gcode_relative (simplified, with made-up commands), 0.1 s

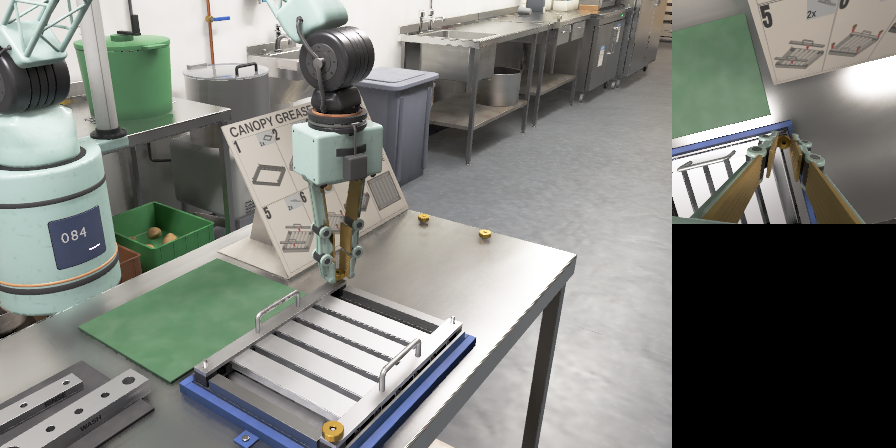R 806 83 942, 0 0 -100, 37 93 0, 24. Base. Camera 1356 -640 1422, -56 73 -41, 79 61 0

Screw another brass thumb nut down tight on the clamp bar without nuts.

G91 G1 X-0.4 Y-0.3 Z0.0 A0.0 B0.0 C-8.6 S14.0
